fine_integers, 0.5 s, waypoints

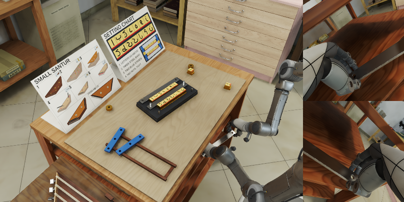R 460 -268 495, 17 -14 -97, 93 -29 21, 22, tips 16 33 133, 25 71 135, 7 71 134, -11 47 60. L 536 -53 475, 16 -15 -98, -93 31 -19, 22, tips 16 -33 134, 25 -71 135, 5 -71 134, -11 -45 62. Base. Camera 222 919 1843, 41 -59 -70, -82 -57 0
46001,-26753,49488,23624,17212,821,2162,1575,3299,13321,2517,7089,13503,696,7072,13443,-1081,4669,6045,53607,-5278,47515,-17964,25054,-3269,2155,1580,-3348,13351,2510,-7109,13517,545,-7138,13445,-1081,-4477,6189,0,0,0

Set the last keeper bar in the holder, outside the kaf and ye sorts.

45854,-26791,49627,23776,17160,907,686,1374,6792,11717,2256,5064,12781,566,5330,12650,-1079,4676,6046,53482,-5298,47996,-17955,24884,-3218,688,1969,-7081,11600,2251,-5068,12823,551,-5368,12671,-1081,-4636,6025,-11,-8,0
